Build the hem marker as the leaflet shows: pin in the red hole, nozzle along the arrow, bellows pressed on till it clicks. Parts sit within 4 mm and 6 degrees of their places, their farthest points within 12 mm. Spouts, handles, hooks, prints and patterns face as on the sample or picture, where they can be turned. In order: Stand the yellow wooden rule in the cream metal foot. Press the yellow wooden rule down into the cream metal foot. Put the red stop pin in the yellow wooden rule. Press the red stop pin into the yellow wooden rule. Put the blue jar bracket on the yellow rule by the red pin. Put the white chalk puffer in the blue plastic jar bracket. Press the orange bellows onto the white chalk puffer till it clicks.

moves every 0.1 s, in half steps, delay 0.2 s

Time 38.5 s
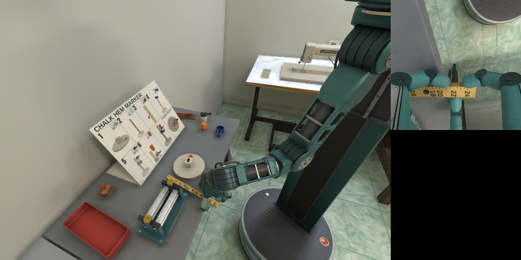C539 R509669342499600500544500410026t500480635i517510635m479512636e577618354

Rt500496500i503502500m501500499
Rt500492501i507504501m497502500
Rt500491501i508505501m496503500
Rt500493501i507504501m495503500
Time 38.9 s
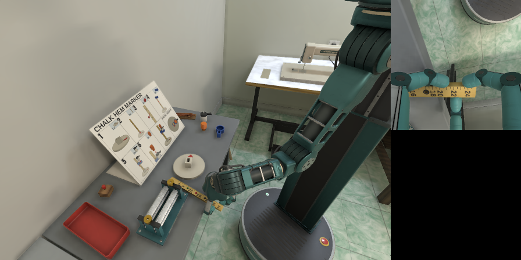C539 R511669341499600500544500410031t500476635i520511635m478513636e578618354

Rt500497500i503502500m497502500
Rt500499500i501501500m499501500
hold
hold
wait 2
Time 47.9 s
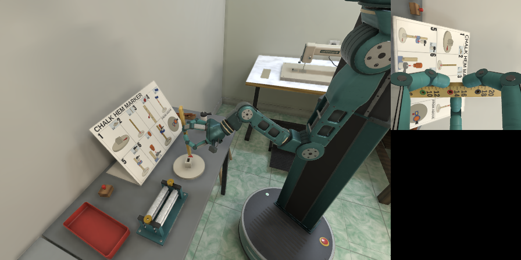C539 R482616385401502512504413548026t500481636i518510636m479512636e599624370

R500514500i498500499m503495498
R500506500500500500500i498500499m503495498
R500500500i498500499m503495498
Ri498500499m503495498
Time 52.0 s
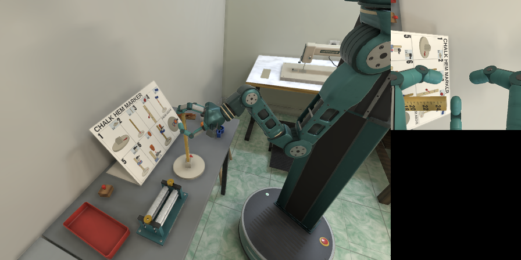C539 R480593379401500512506414551047t500468637i528516636m473516637e587622372

R498526499
R498530499
R499530497m499500500
R499530497
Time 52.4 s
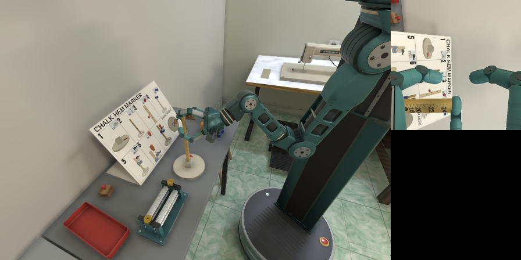C539 R480597379401499512507414551047t500468637i528516636m473516637e589623371

R499530497m499500499
R499530497
R498530499
R498528499
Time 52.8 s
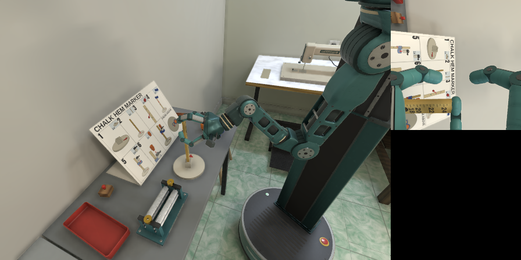C539 R480601378401499512507414551047t500468636i528516636m472516636e592623370

R498532499
hold
R496532498m500500501
R496526498
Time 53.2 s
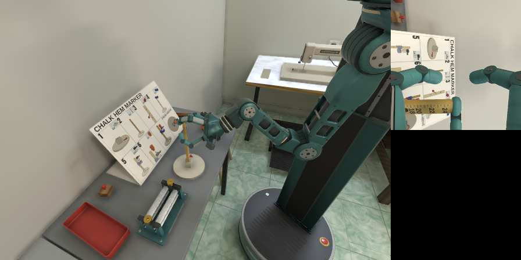C539 R480602378401497512508413549047t500468636i528516636m472516636e593623370

R498520499
R498508499
R497496501
R497490501
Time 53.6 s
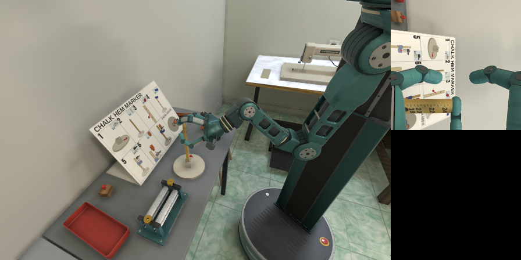C539 R480602378401499512507413549048t500468636i528516636m472516637e592623370

R498488499
R500490500
hold
hold
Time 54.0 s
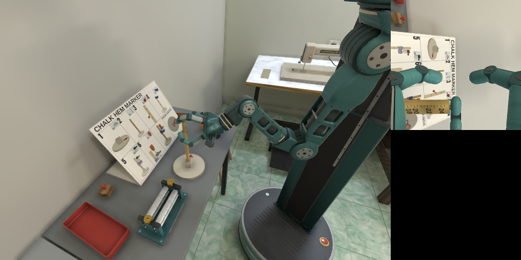C539 R479600378401500512506414551047t500468636i528516636m472516637e591623371

hold
R500508500
R500514500
R501518498
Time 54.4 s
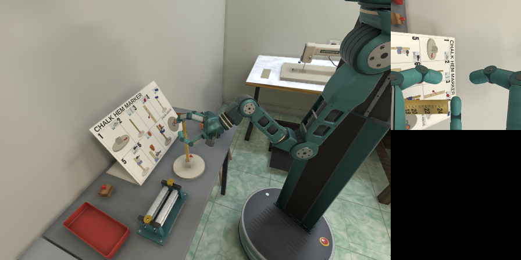C539 R479600378401500512506414551047t500468636i528516636m472516637e591623371

R503520499
R502526501
R500534500
R498540499497500496500m500500499
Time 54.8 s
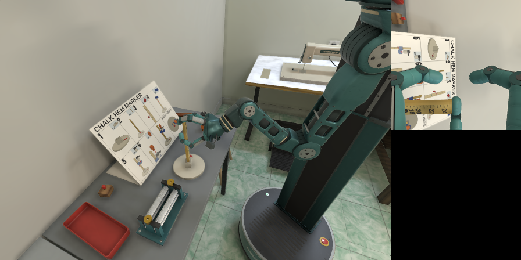C539 R480602378401498512508414550047t500468636i528516636m472516637e593623370

R498544499
hold
Rm501500499
R496536500
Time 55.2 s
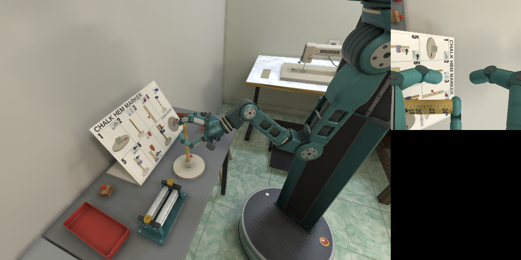C539 R480602378401496512509413548047t500468637i528516636m472516636e594623370

R496528500
R498512499
R498498499
R498490499m501500500
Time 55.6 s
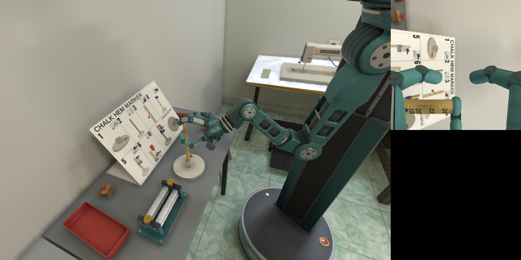C539 R480602378401498512507413548047t500468637i528516636m472516636e593623370

R498488499
R500490500
hold
hold
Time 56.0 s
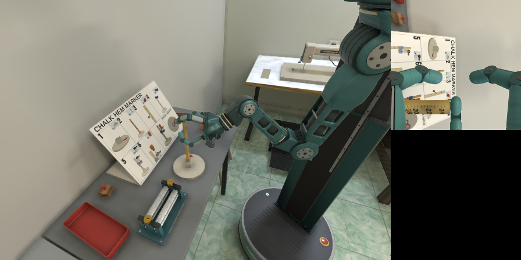C539 R480600378401500512506414551047t500468636i528516636m473516636e591623370

R500500500m499500500
hold
R500504500
R500510500
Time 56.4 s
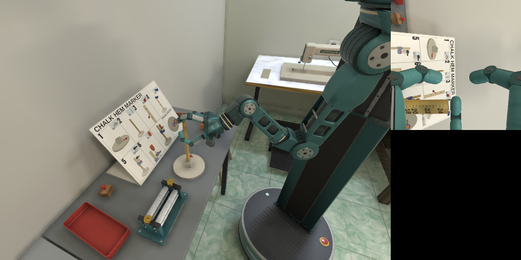C539 R480600378401500512507414551047t500468636i528516636m473516636e591623371

R500516500
R500520500
R500524500
R500530500m500500501
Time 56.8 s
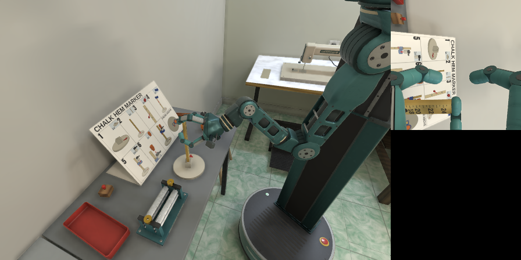C539 R480601378401499512507414551047t500468636i528516636m472516636e593623370

R498538499
R498544499
R498550499
R498554499
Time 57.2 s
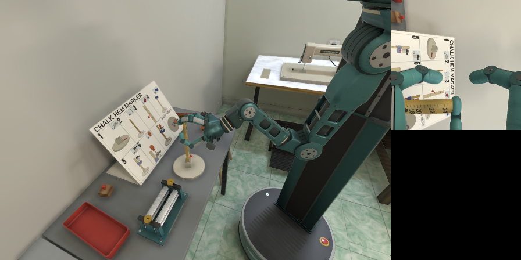C539 R480602378401496512509413548047t500468636i528516636m472516637e594623370

hold
Rm500500499
R496544500m501500499
R496534500
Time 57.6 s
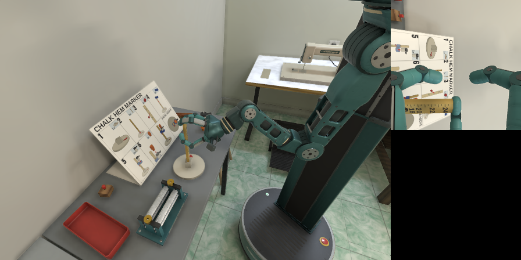C539 R480602378401495512510412547048t500468636i528516636m472516637e594623370

R496518500m501499499
R497500501
R497492501m501500499
R498486499
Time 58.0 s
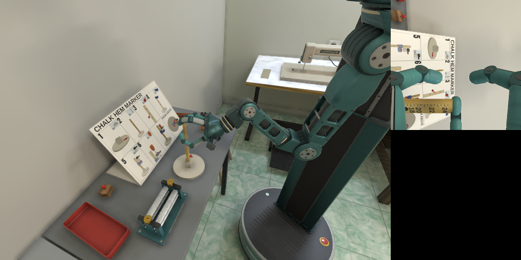C539 R480602378401499512507413548047t500468636i528516636m473516637e592623370

hold
R503492499
hold
hold
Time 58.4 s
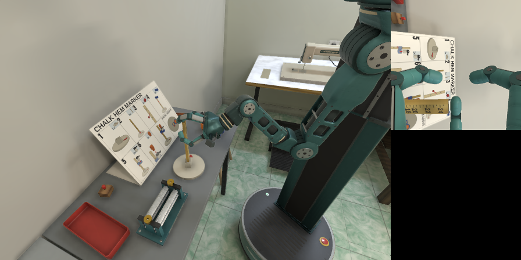C539 R480600378401500512506414551047t500468636i528516636m473516636e591623371

R497508501
R498516499
R500520500
R500522500m499500501
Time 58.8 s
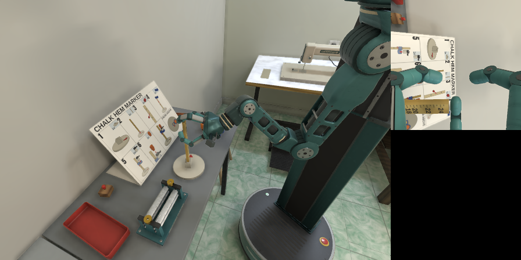C539 R480601378401500512507414551047t500468636i528516636m473516636e592623370

R500530500
R500538500
R498546499
R498554499
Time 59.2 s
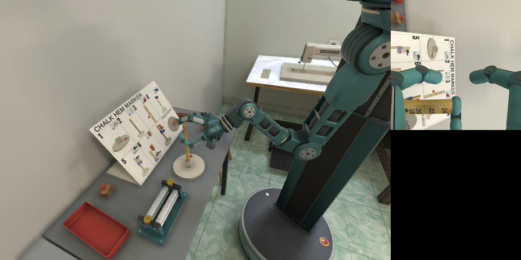C539 R480602378401497512509413549047t500468636i528516636m473516637e593623370

R496560498
R496564500
R496566500m500500499
R496564500
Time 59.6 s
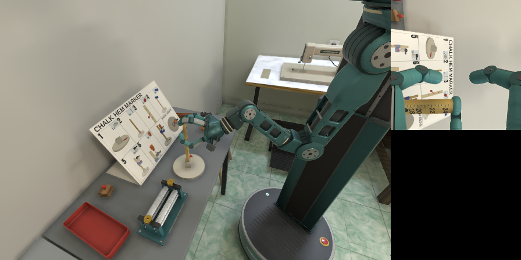C539 R480602378401494512511412546047t500468636i528516636m472516637e594623370

R496554500
R496542500m501500498
R496522500
R497504501
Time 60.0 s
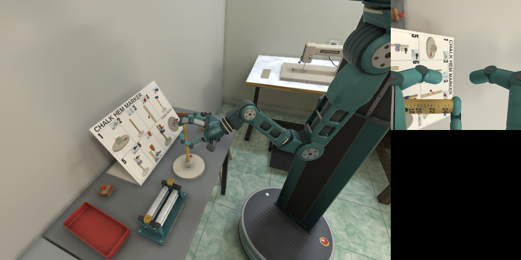C539 R480602378401496512509412546048t500468636i528516636m472516637e593623370

R497492501
R500486500
R500488500
Rm500500501
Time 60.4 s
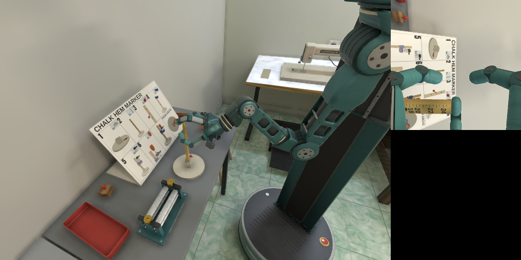C539 R479601378401500512506414550047t500468636i528516636m472516636e591623370

hold
R500500500
hold
R500508500
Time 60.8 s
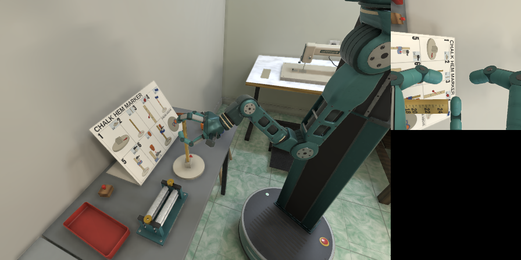C539 R480600378401500512507414551047t500468636i528516636m472516636e591623371

R500514500
R500520500
R500524500
R500532500
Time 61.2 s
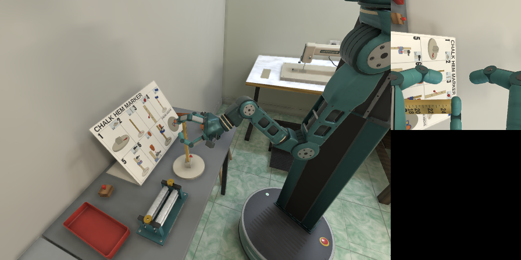C539 R480601378401499512507414551047t500468636i528516636m472516636e592623370

R498540499
R498548499
R498556499
R498564499
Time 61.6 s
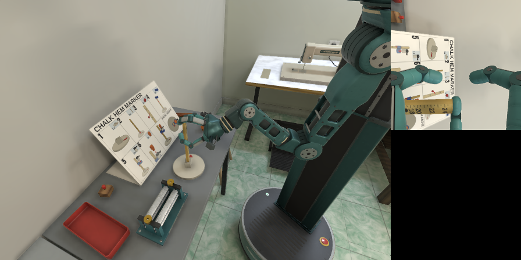C539 R480602378401496512510413548047t500468636i528516636m472516637e593623370

R496570498
R490506502501500498500t500499500i501500500m500500499
Rm500500499
hold
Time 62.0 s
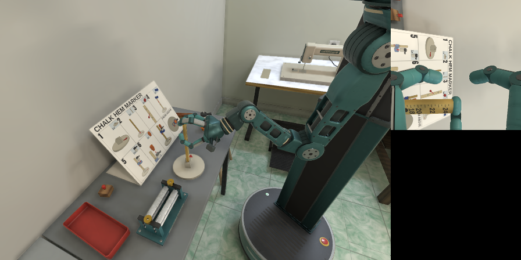C539 R480602378401496512509411544048t500468636i528516636m472516637e593623370

R497508501
hold
hold
R497506501
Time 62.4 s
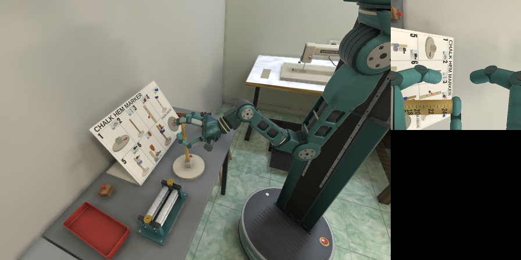C539 R479602378401495512510411545049t500467636i528516637m472516637e593624370

hold
hold
hold
R500502500495500497500i499499500m501499500
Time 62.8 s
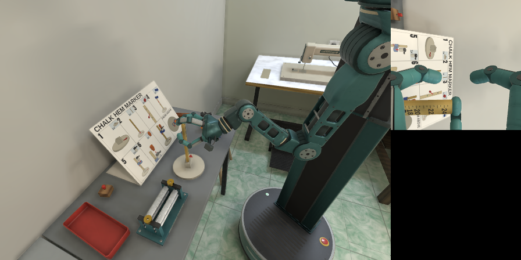C539 R478602378401495512510412546049t500467636i528516637m472516636e593623370

R499496502493500496500t500501500i499500500m501500500
R503482504489500495500
R510468503490500493500t500503500i498499500m502499500
R513458500504498488500t500508500i493496500m507496500
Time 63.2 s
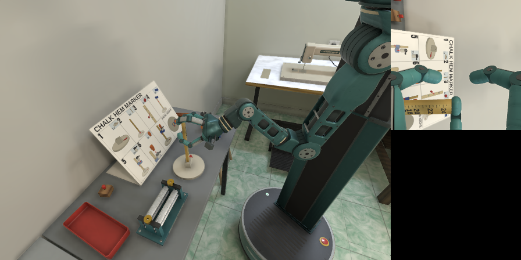C539 R479601379401498512508413549047t500468637i527516636m473516636e592623370

R513460497519498485500t500505500i495497500m505497500
R505468498529496483500t500502499i496498498m504498498
R498478499533496483500t500501500i498499500m502499500
R496484500531496487500t500503500i496498500m504498500
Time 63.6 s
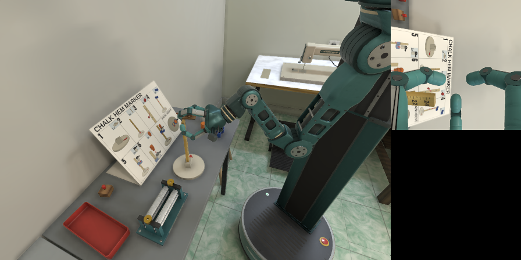C539 R481593378401506511498409541035t500474636i522513636m478513636e583621372

R496488498525496490500t500504500
R498492499517498493500t500504500
R498494499512498495500t500500499i499499499m501499499
Rt500502499i496498498m504498498
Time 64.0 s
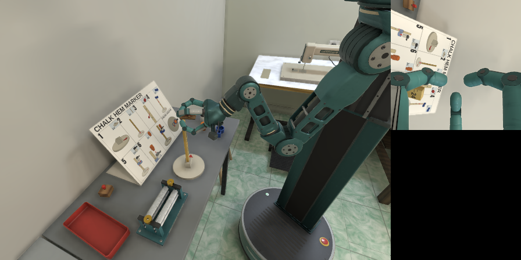C539 R481591378401512510490403523027t500478636i519511636m481511636e576619372

Rt500499500i500500501m500500501
Rt500501500i498499500m502499500
Rt500501501i501501501m499501501
Rt500502500i498499499m502499499
Rt500501501i501501501m499501501 B505500498
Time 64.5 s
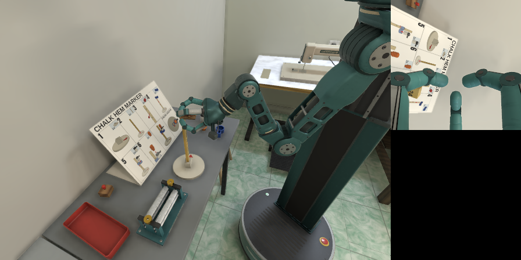C539 R480590378401513510489403521024t500478636i517510636m483510636e575618372

B515500496
B526500492
B537500489
B546499485
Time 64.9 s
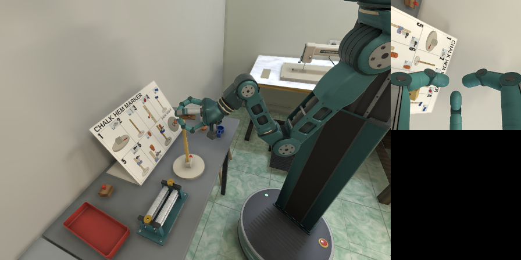C539 R477590377401513511489403521025t500479637i518510637m482510637e570618369

B554499483
B560499482
B566499481
B570499479
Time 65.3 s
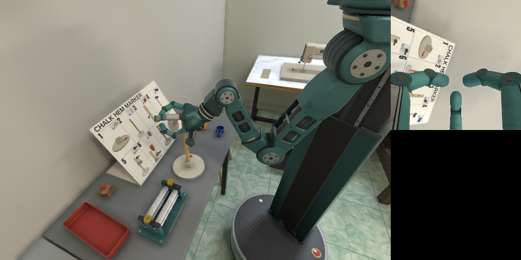C539 R459590371402513515490403521025t500479637i518510637m482510637e553618359

B571498478
B571498478
B569499479
B565499483
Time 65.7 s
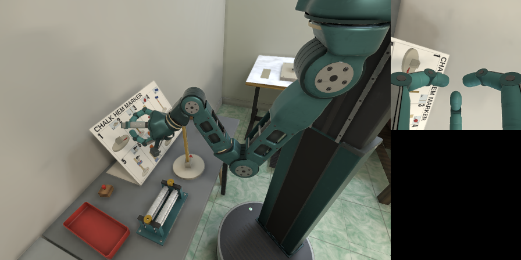C539 R435590365403513522491403522025t500479637i518510637m482510637e528618347

B560499482
B553499483
B545499487
B535499490
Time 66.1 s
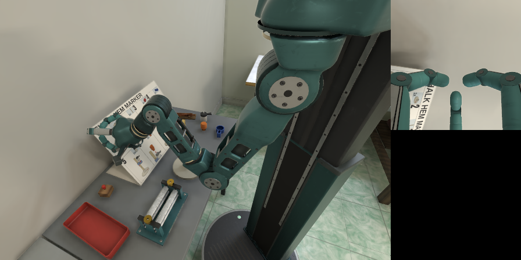C539 R413591360405514526492403522025t500479637i518510637m482510637e505618337

B525500493
B514500497
hold
hold
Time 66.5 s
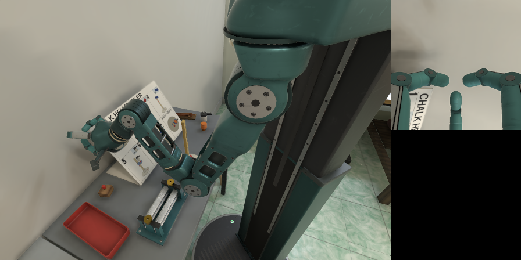C539 R403591358405514529493403523025t500479637i518510637m482510637e495618333

hold
hold
hold
hold
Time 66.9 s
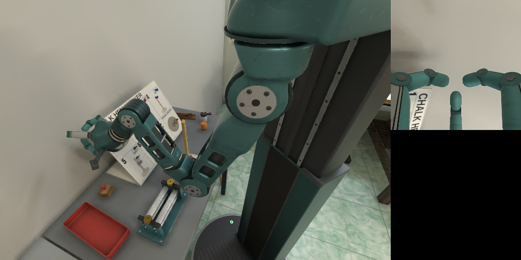C539 R404590358405513529493403523025t500479637i518510637m482510637e495618333

hold
hold
R500506500501500496500
R496514499505498491500
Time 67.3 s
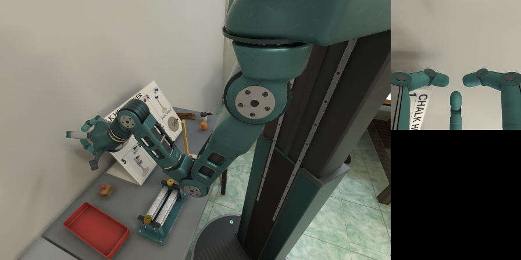C539 R404590358405513529493403523025t500479637i518510637m482510637e495618333

R490522499508496488500
R488528499511496484500
R487542496514494479500
R483554495518492474500
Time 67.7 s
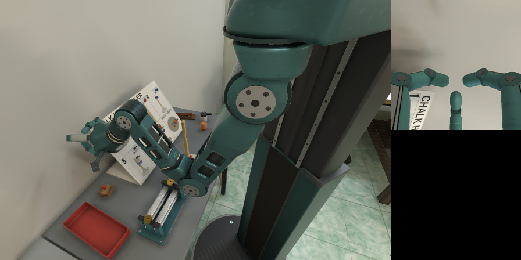C539 R402595358406520527485403518025t500479637i518510637m482510637e494618333

R479562494519490470500
R479564494521488468500
R481562495521486468500
R481558495521486468500
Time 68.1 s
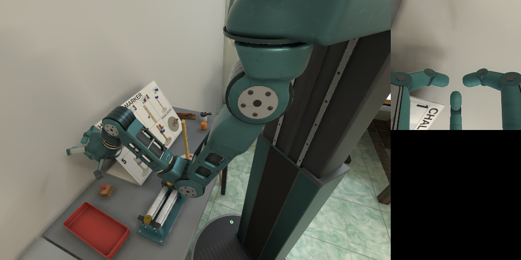C539 R398607357410535525465406503025t500479637i518510637m482510637e491616332

R483554493521484470500
R485552494523482471500
R488548492523482471500
R490544491520482472500
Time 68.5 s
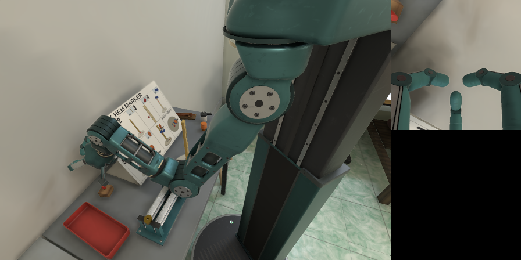C539 R395620356416550521446417484025t500479637i518510637m482510637e487615331

R490538491518480472500
R492536492518480472500
R494532492518478472500
R498530491518478474500
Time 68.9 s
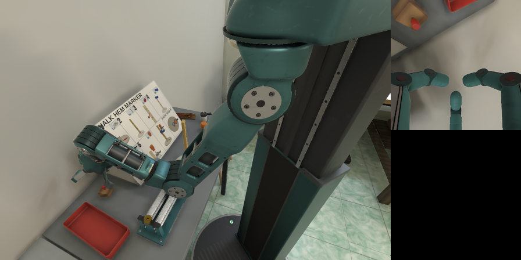C539 R393628354425563518435433464025t500479637i518510637m482510637e482612329

R498526491518476474500
R501522490516476473500
R503520490516476473500
R505518491514474473500
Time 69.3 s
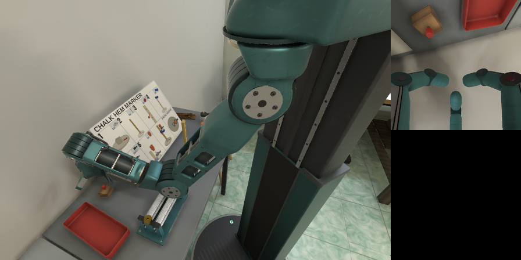C539 R393634352436575514431452446025t500479637i518510637m482510637e478610328

R506518493514474473500
R506516493511474474500
R508516494511472474500
R507516496511472474500
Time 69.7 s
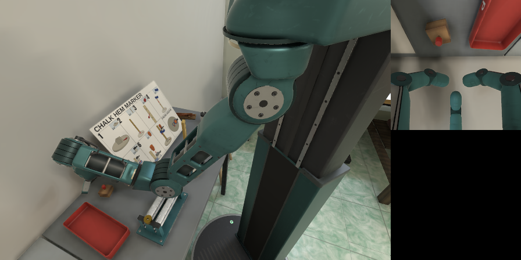C539 R395638350449585511436471429025t500479637i518510637m482510637e475607327

R504518499509472475500
R502522501509470475500
R501524504507470475500
R501524504507470475500
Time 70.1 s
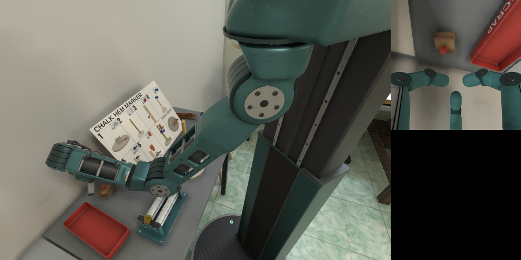C539 R396643350463593508448487416025t500479637i518510637m482510637e472605326

R502524509505472474500
R502524509503470474500
R505522514499472473500
R508522517499474475500
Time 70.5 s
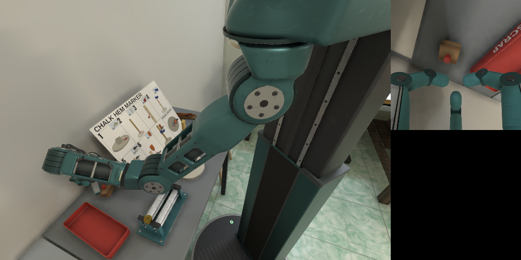C539 R397648351480598505466498406025t500479637i518510637m482510637e468602327

R510518517498478479500
R508514515497484482500
R506508514495488486500
R505506512496492491500
